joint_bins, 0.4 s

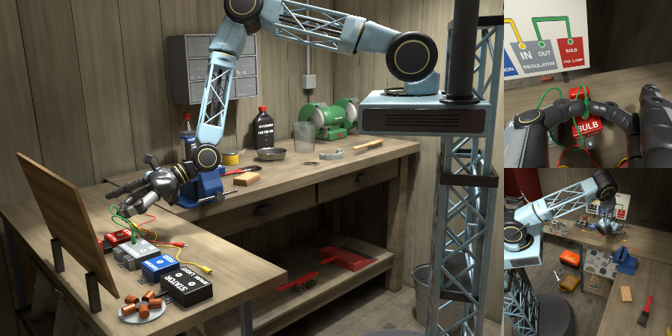R joints -5 68 23 105 -23 -47 76, 786 422 96, 64 64 -42, 69 -72 -6, 3, tips 0 -16 159, 30 102 174, 0 10 161, -30 95 176. Torso joints 716. Base. Camera 32 1384 510, 34 -91 -25, -94 -34 -4

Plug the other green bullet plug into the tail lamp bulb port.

132 148 129 119 103 94 125 0 128 128 128 128 128 128 128 128 128 128 128 128 128 128 128 128
